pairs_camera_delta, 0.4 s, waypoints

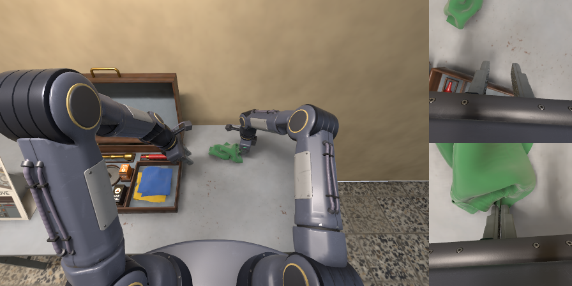R 145 41 953, 0 61 79, 24 -77 60, 2. L -98 56 739, 42 47 78, 26 76 -60, 32. Base. Head 0 52. Camera 799, 0 -62 -79

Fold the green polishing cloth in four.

R: position x=-4 y=-35 z=-58 rotation rx=-0.8 ry=+0.6 rz=-0.1 grip=-2 | L: position x=+4 y=+5 z=-9 rotation rx=+1.1 ry=+2.1 rz=-3.0 | base forward=+0 left=+0 turn_left=+0.0
